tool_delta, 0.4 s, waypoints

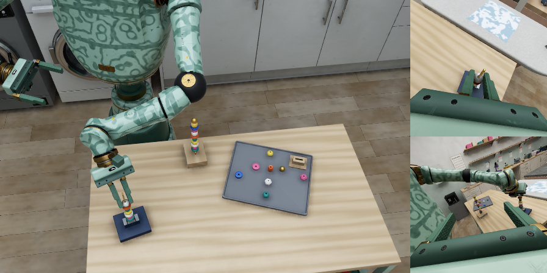R -462 887 861, 96 7 -25, -26 14 -96, 110. L -225 1045 556, 33 73 -60, -88 0 -48, 20. Base. Camera 1204, 0 80 60, 100 0 0

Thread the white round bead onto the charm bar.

R501499501 L500500500499500500520 B500500500
